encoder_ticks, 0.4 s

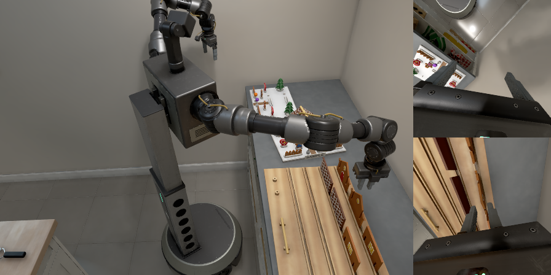R joints 110 62 -132 62 -72 19 -148, 488 -662 197, 0 0 -100, 86 -52 0, 24. L joints -31 130 24 114 -63 25 139, 442 451 333, 0 0 -100, 0 100 0, 110. Torso joints 905. Base. Camera -332 -1048 1189, 30 68 -67, 87 -49 -10
3294,2748,541,2756,1234,2269,359,24,1691,3533,2325,3340,1330,2334,3632,110,905,0,0,2048

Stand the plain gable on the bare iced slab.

3291,2742,542,2750,1235,2272,359,24,1694,3529,2323,3342,1329,2333,3631,110,905,0,0,2038
